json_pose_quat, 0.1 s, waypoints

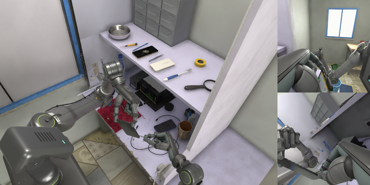R 458 1 343, -51 82 -24, 83 54 9, 0, tips 18 48 148, 20 61 150, 7 52 81, -12 49 72, -26 48 66. L 390 82 450, -51 -43 -75, -41 88 -23, 45, tips 20 -14 148, 18 -98 149, 8 -54 74, -12 -51 67, -26 -50 61. Camera 116 -314 1131, 46 52 -72, 77 -63 3
{"right": {"position": [0.458, 0.001, 0.343], "rotation": [0.524, -0.351, -0.705, -0.324], "gripper": 0.000, "thumb": [0.018, 0.048, 0.148], "index": [0.020, 0.061, 0.150], "middle": [0.007, 0.052, 0.081], "ring": [-0.012, 0.049, 0.072], "little": [-0.026, 0.048, 0.066]}, "left": {"position": [0.390, 0.082, 0.450], "rotation": [0.306, 0.160, -0.921, 0.180], "gripper": 0.045, "thumb": [0.020, -0.014, 0.148], "index": [0.018, -0.098, 0.149], "middle": [0.008, -0.054, 0.074], "ring": [-0.012, -0.051, 0.067], "little": [-0.026, -0.050, 0.061]}}

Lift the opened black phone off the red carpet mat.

{"right": {"position": [0.457, 0.004, 0.342], "rotation": [0.525, -0.349, -0.705, -0.324], "thumb": [0.020, 0.053, 0.147], "index": [0.021, 0.057, 0.148], "little": [-0.025, 0.047, 0.067]}, "left": {"position": [0.390, 0.081, 0.451], "gripper": 0.029, "thumb": [0.021, -0.057, 0.137], "index": [0.023, -0.054, 0.138], "middle": [0.008, -0.053, 0.075], "ring": [-0.013, -0.051, 0.067], "little": [-0.025, -0.049, 0.061]}}
